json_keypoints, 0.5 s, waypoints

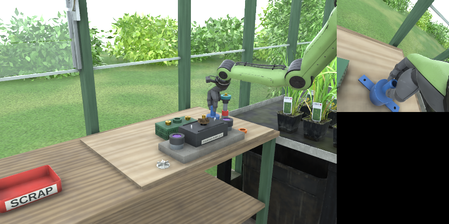R 560 -474 97, 0 0 -100, 58 -81 0, 17, tips 15 31 124, 24 62 126, 6 63 126, -11 43 56. Base. Camera 219 758 486, 40 -86 -31, -91 -42 -2
{"arm": {"points": [560.0, -473.6, 216.6, 549.3, -458.6, 96.6, 570.8, -488.4, 96.6], "thumb": [15.3, 30.7, 124.3], "index": [24.1, 62.1, 125.7], "middle": [6.0, 62.7, 125.6], "ring": [-10.7, 42.7, 56.1]}, "base": [0.0, 0.0, 0.000]}

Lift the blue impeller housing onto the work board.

{"arm": {"points": [559.7, -473.4, 216.3, 545.0, -452.7, 96.2, 574.9, -494.4, 96.3], "thumb": [15.3, 22.3, 124.4], "index": [24.8, 70.2, 125.7], "middle": [6.0, 70.9, 125.7], "ring": [-10.7, 40.7, 60.1]}}
